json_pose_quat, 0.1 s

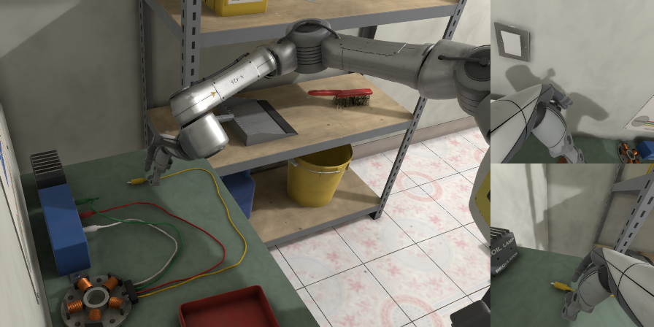R 697 -439 31, 43 5 -90, 11 -99 0, 12, tips 16 31 122, 18 71 124, 7 47 80, -11 43 71. L 607 259 341, 36 -65 -67, -86 -50 3, 104, tips 9 10 133, 25 -112 135, 6 -113 135, -11 -113 131. Camera 697 416 768, -20 -75 -63, -98 18 10
{"right": {"position": [0.697, -0.439, 0.031], "rotation": [0.013, -0.974, -0.053, -0.222], "gripper": 0.012, "thumb": [0.016, 0.031, 0.122], "index": [0.018, 0.071, 0.124], "middle": [0.007, 0.047, 0.080], "ring": [-0.011, 0.043, 0.071]}, "left": {"position": [0.607, 0.259, 0.341], "rotation": [0.216, 0.795, -0.450, 0.346], "gripper": 0.104, "thumb": [0.009, 0.010, 0.133], "index": [0.025, -0.112, 0.135], "middle": [0.006, -0.113, 0.135], "ring": [-0.011, -0.113, 0.131]}}

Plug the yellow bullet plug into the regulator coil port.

{"right": {"position": [0.703, -0.441, 0.030], "rotation": [0.013, -0.974, -0.058, -0.217], "gripper": 0.013, "thumb": [0.016, 0.030, 0.123], "index": [0.017, 0.071, 0.124]}}
